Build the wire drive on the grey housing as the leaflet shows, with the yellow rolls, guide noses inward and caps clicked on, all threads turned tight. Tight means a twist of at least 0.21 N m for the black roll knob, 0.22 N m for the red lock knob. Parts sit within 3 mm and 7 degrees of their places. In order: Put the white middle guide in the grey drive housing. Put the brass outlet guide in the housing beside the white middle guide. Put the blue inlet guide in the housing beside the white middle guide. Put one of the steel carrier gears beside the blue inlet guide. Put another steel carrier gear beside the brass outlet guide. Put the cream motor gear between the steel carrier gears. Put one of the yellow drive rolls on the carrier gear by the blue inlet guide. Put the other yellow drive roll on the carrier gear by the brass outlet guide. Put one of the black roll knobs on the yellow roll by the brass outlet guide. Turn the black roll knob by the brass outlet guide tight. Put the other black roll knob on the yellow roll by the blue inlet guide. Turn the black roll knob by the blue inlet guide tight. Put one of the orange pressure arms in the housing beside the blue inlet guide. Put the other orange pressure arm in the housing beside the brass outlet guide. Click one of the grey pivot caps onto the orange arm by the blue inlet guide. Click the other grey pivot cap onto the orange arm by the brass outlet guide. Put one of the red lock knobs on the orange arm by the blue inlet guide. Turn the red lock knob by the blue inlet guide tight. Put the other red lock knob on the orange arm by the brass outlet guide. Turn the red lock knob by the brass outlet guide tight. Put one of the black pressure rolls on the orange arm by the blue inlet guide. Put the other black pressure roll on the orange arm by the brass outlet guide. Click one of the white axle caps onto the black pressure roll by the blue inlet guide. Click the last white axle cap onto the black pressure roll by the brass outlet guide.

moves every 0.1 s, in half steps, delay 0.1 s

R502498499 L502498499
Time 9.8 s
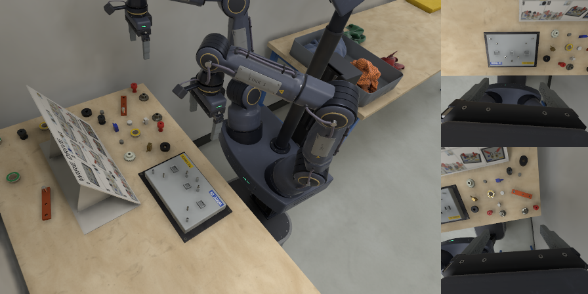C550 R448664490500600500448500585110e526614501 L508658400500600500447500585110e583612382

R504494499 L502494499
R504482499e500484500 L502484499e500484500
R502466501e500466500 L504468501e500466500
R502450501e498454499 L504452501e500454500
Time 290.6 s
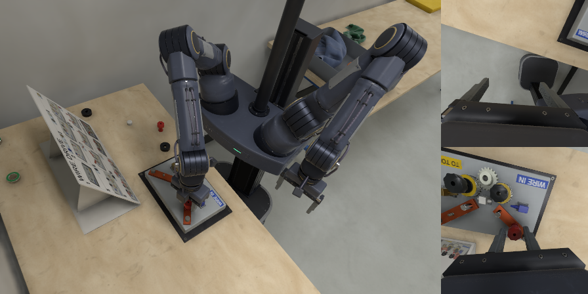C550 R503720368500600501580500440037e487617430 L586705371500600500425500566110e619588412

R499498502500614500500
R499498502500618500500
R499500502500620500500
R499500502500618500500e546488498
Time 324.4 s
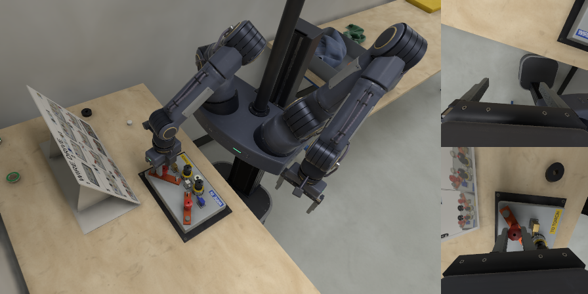C550 R480719398500600500567500575027e530609432 L586705371500600500425500566110e619588412

R503500505501408498500
R499500502500386500500
R499500502500384500500
R499498502500380500500e454480517
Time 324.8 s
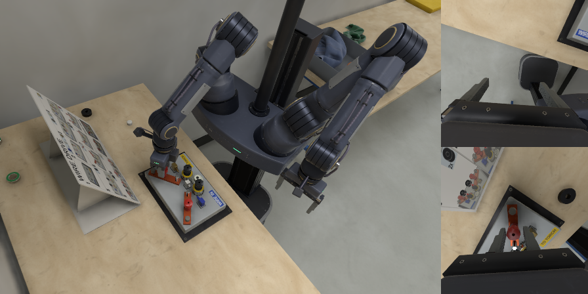C550 R481720399500600500518500598037e522605435 L586705371500600500425500566110e619588412

R499498502500380500500
R501498502500380500500
R499498502500382500500
R499498504500382500500
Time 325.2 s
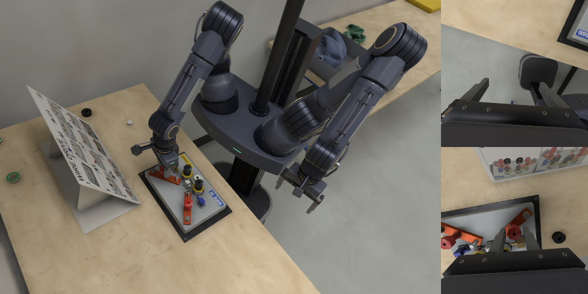C550 R481720398500600500438500579037e513601438 L586705371500600500425500566110e619588412

R499500502498384499500
R501500502500384500500e454496517
R499498502500382500500
R499498502500382500500
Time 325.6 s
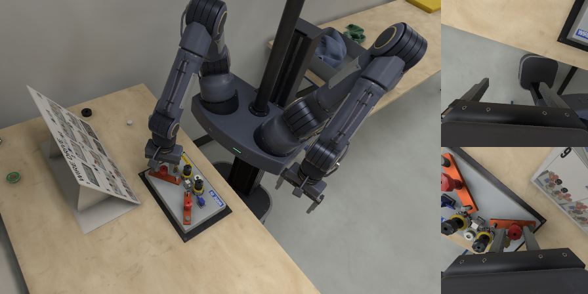C550 R481720399500600500400500506037e502600442 L586705371500600500425500566110e619588412

R499498504500384500500e457500516
R501500504500384500500
R501498502500384500500
R499498502500384500500
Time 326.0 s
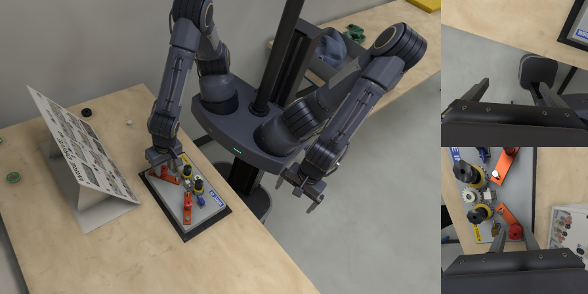C550 R481720399500600500429500430037e493600446 L586705371500600500425500566110e619588412

R499498502500382500500
R501500502500382500500e460510512
R499500502500384500500
R501500502501382498500
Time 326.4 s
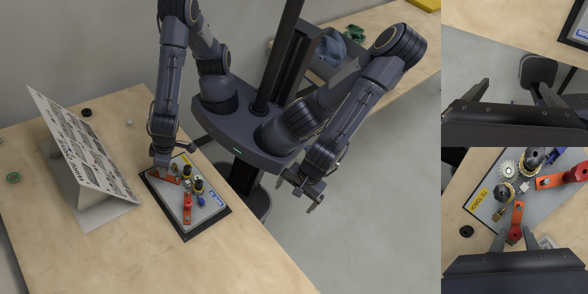C550 R480719399500600500503500400037e484601449 L586705371500600500425500566110e619588412

R499498502501390498483
R499498502498434499500
R499498502498488499500
R501498502500550500500e523492491
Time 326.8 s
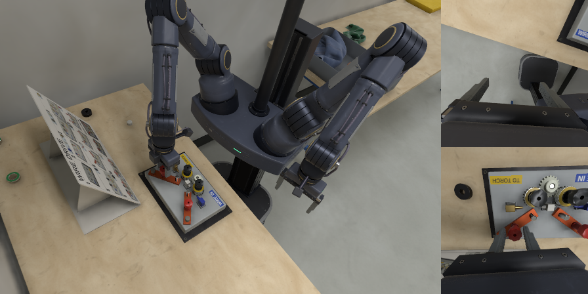C550 R480719399500600500567500426037e476604452 L586705371500600500425500566110e619588412

R501500502500594500500
R499500504500616500500
R499500504502620501500
R499500504502618501500
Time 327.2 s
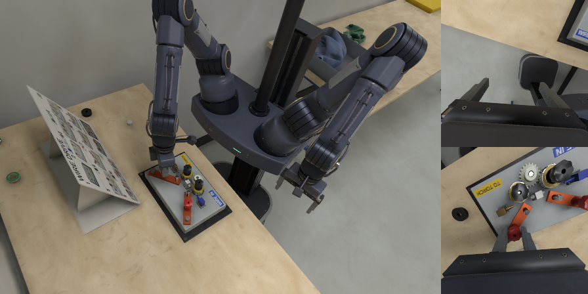C550 R481719398500600499520499402028e482602450 L586705371500600500425500566110e619588412

R498500506502620501490e550492482
R498500506502620501500
R498500506502620501500
R500500506502620501500
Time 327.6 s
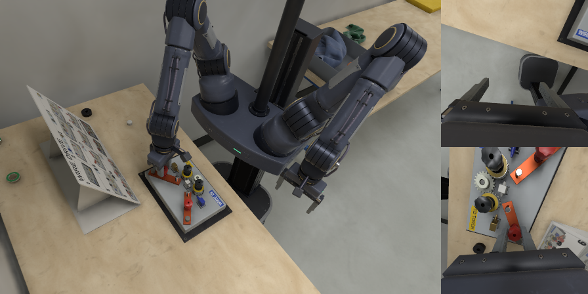C550 R481719398500600499441500419028e491600447 L586705371500600500425500566110e619588412

R500500506502620501500
R500500508502618501500
R500500508502616501500e551504478
R502500509501618498500e556506477
